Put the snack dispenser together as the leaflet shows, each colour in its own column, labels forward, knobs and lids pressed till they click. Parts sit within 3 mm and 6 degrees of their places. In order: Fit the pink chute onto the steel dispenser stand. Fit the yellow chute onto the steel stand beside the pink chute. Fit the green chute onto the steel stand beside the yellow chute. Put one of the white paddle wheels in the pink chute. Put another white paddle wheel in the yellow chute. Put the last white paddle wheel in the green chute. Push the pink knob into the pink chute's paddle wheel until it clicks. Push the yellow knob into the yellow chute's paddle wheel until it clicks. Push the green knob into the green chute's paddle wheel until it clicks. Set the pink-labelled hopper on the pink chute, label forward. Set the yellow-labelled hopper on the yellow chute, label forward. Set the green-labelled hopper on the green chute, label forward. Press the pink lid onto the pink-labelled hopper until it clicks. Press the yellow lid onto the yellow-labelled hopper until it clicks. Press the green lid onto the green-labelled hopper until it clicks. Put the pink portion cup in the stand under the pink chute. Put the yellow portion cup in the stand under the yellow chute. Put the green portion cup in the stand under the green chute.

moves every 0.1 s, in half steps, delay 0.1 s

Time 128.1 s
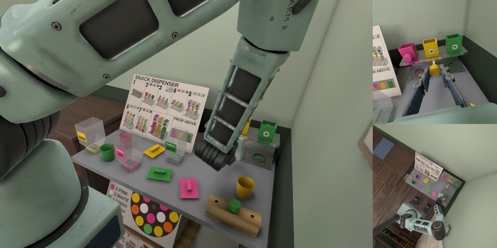C528 R549588393542534584590497457030e526482305

R513502532522500498500
R504502515510500499500
hold
hold
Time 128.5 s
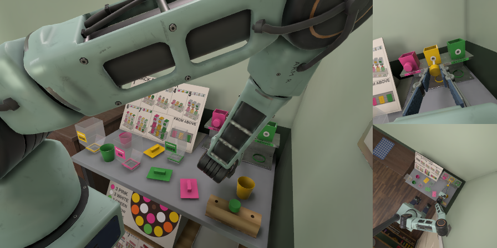C528 R551588398542525587590501456030e530489305

hold
hold
hold
R500500504
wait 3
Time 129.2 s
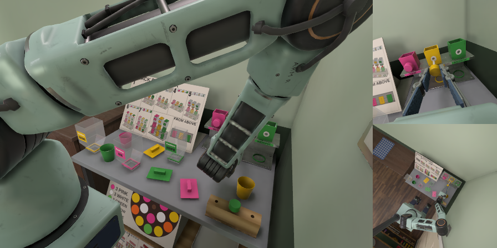C528 R551588398542525587590501456030e529489305

hold
R502500502500498500500
R506498505
R506498505
R503498506
R505498509
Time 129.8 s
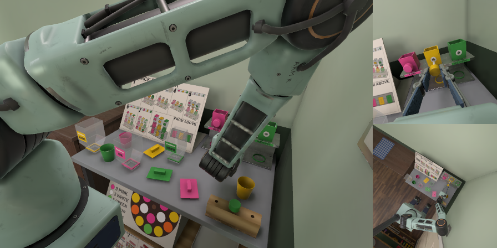C528 R551588399541525588590501457030e529489305

R505498509
R505500509
R505500511
R505500511
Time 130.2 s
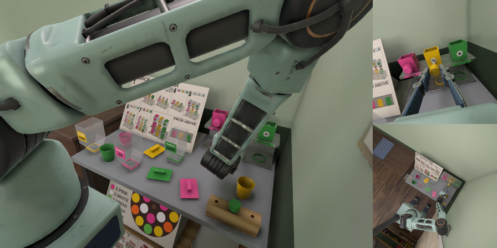C528 R553587401541525587590501457030e529489307

R505500511
R505500511
R505500511
R505500511
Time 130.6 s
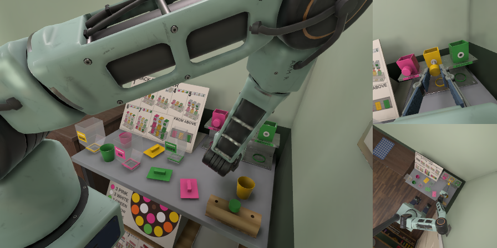C528 R554587403541525588590501457030e529489308

R505500511
R505500511
R505500509
R505500509
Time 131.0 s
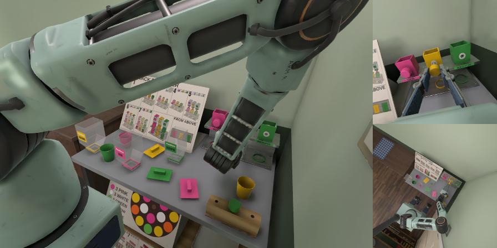C528 R555587406541525587590501457030e529490309

R505500511
R505500511
R503500510
R503500510
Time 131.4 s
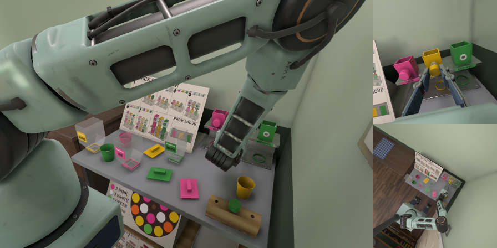C528 R556587408541525587590501457030e529490310

R505500511
R507500511
R507500509
R505500509
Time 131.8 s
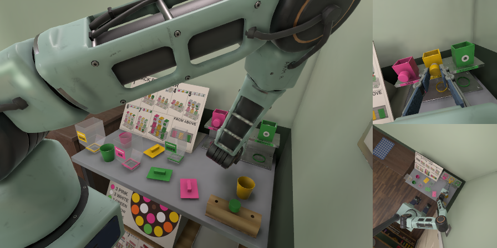C528 R557587410541525588590501457030e529491312

R505500509
R505500511
R507500513
R508500515
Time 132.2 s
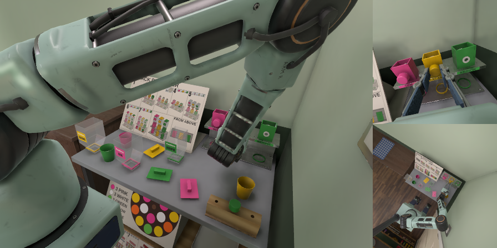C528 R557587411542525587590501457030e529491312

R502502502500500500500
hold
hold
hold
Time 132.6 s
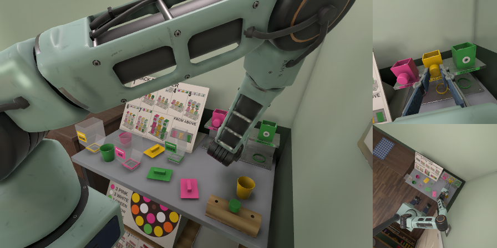C528 R557587411542525587590501457030e529491312

hold
hold
R500502498500498500500
R498502496
hold
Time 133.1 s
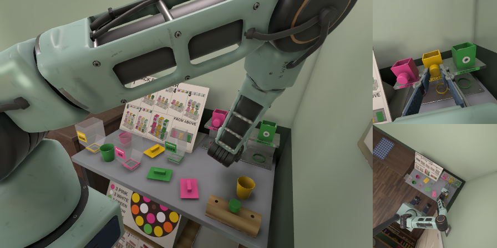C528 R557587411541525588590501457030e529491312

R498500498
hold
hold
R498500498500500500516
hold
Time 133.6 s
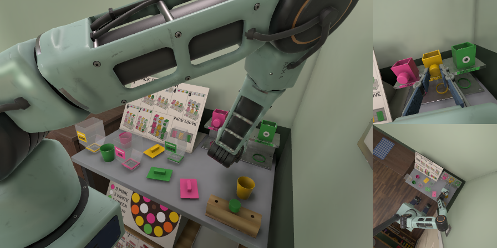C528 R557587411541525588590501457031e529491312

hold
hold
hold
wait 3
R488498477
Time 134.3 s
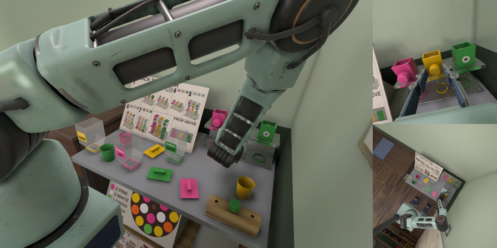C528 R557587411541525588590501457047e529491312

R477494451496500500500
R468490428478492496500
R460490421457484491500
R459488415443478490500
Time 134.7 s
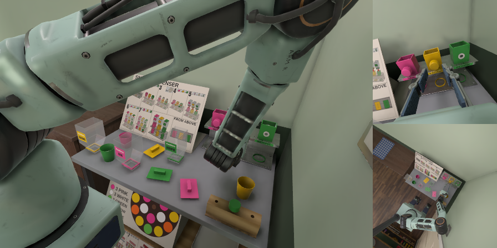C528 R551586397538537585592492463047e523477307

R459488417439476489500
R464490422437478489500
R467490430437478489500
R471488434435476489500
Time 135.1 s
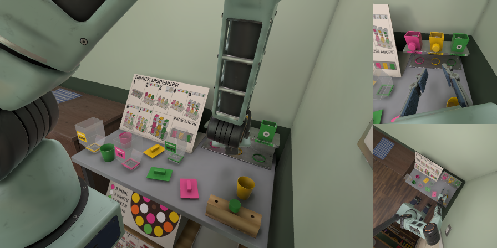C528 R544584382531566569595473484047e502454308

R473488435435476489500
R475488437435476487500
R475488439435476487500
R474488441433476489500
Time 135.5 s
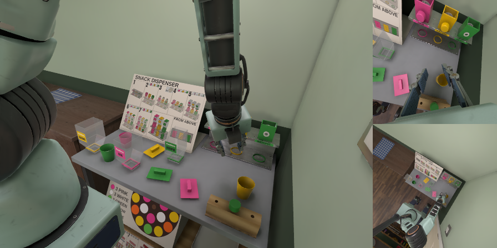C528 R537581366529590533591463520047e485444309

R476490441435478489500
R481496440435478489500
R482504442435476487500
R492522449435476487500
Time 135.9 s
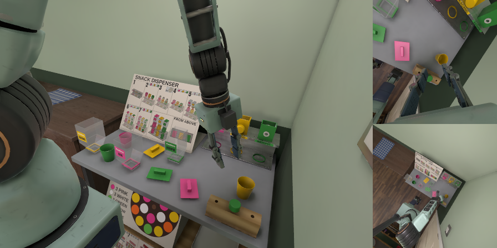C528 R533580354535594499583470547047e480443316

R501536456435478487500
R510552463437478487500e545566608
R513558469443480488500
R513552477457484491500
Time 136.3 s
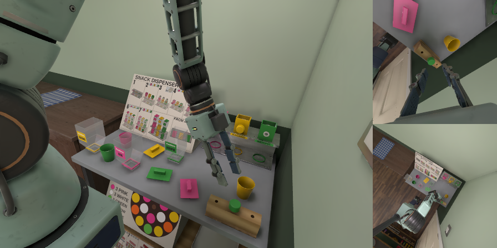C528 R534589345546581465571490570047e488456336

R511538487471488493500
R507520493
R502508500496498498500
R500500500
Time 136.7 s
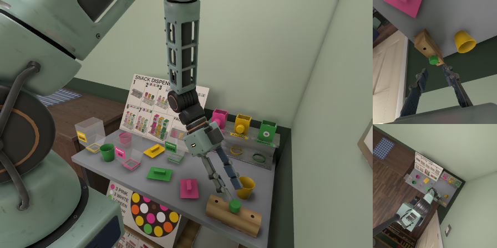C528 R536595343552572454566500575047e491463345

hold
hold
hold
R502512498
R506524497
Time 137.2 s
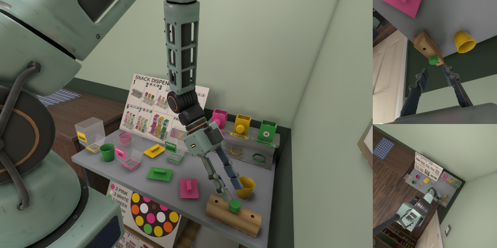C528 R536596343553572454566499575047e491464345

R511538495
R511544493
R509534493
R507518495
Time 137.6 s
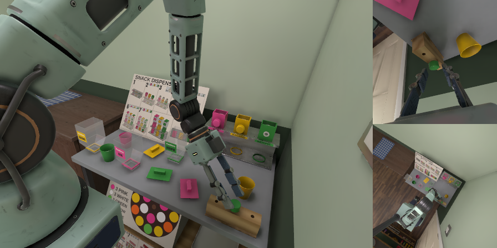C528 R538604341552572454566500575047e495470349

R502508498
hold
hold
hold
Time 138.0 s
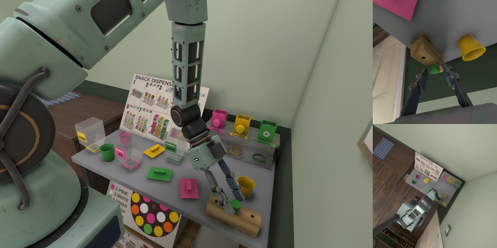C528 R538605341553572454566499575047e495471349

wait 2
R498500500500500500460
R498500500500500500460
R500500500500500500460
R502500500500500500465
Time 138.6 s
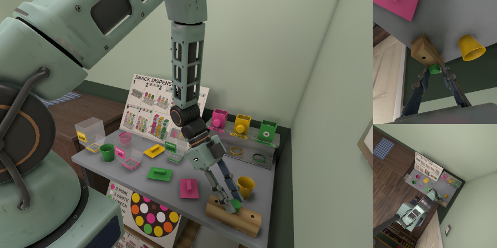C528 R538605341553572454566499575031e495471349

hold
hold
R500492500
R500480500
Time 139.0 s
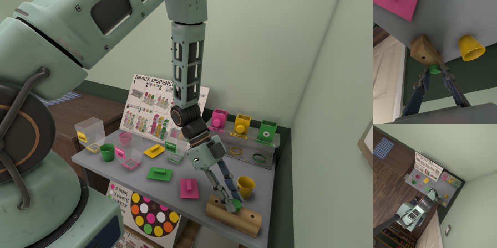C528 R538605341553572454566499575031e495471349

R500464500
R500450500
R500432502504502504500
R502412504511508507500
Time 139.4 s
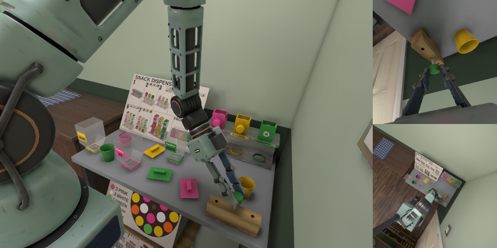C528 R538594341552573455566499575031e491462342

R509416513523516515500
R517446526538524522500
R530476540547528527500
R539494549551530530500
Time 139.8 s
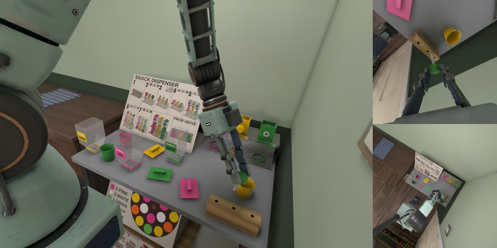C528 R541581346533589469578493563031e488450324

R544504555554530524500
R548512560557530512500e545510441
R548514560558532502500
R548514560561534499500
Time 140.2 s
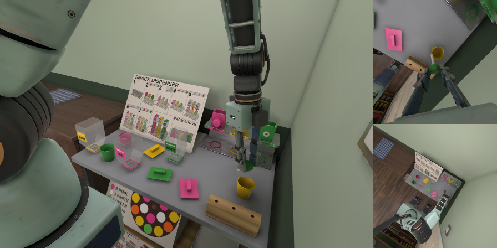C528 R551583358519598501590483539031e497451312

R548512558559534494500
R548512556557534490500
R548514558554536482500
R548514562549538475500
